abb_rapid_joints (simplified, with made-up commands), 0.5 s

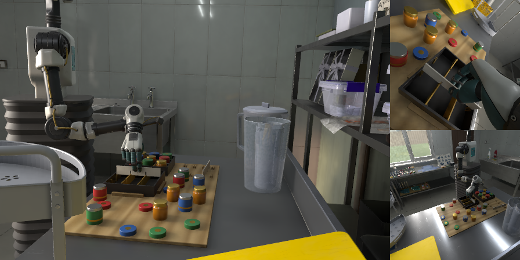R joints 1 10 99 -30 -101 94, 354 -401 874, 6 -5 -100, -15 -99 4, 0, tips 16 41 124, 21 55 125, 5 52 123, -10 40 66, -22 39 59. Torso joints 437. Base. Camera 315 -1646 1253, 20 96 -18, 98 -19 3
MoveAbsJ [0.7,10.0,98.9,-30.0,-100.6,94.3], v10, fine, tool0;
g_MoveTo 0.0;
Set_thumb [16.0,41.0,123.7];
Set_index [21.4,55.0,124.7];
Set_middle [4.6,52.4,123.4];
Set_ring [-9.9,40.1,66.2];
Set_little [-21.6,39.4,59.2];
Set_torso [437.4];
Set_base [0.0,0.0,0.0];

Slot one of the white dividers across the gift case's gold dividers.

MoveAbsJ [0.6,9.7,98.0,-30.2,-99.8,94.8], v20, fine, tool0;
g_MoveTo 0.4;
Set_thumb [15.9,54.5,118.6];
Set_index [20.8,48.3,122.2];
Set_middle [4.8,46.5,120.3];
Set_ring [-10.2,40.2,66.6];
Set_little [-20.6,39.5,59.2];
Set_base [0.1,0.2,0.0];
